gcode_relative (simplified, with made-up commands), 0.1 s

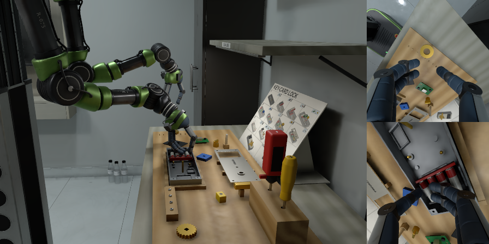R 503 16 55, 26 -11 -96, -88 37 -28, 12, tips 0 -18 145, 12 11 144, -12 12 144. L 471 358 167, -1 0 -100, 82 57 -1, 31, tips 0 25 146, 12 -23 147, -12 -23 147. Base. Camera 438 -1057 465, 5 96 -27, 100 -6 0

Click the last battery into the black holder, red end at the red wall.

T1 G91 G1 X-1.1 Y-0.1 Z-1.1 A0.0 B0.0 C0.0 S19.4
T2 G91 G1 X0.0 Y0.0 Z0.0 A0.0 B0.0 C0.0 S31.1
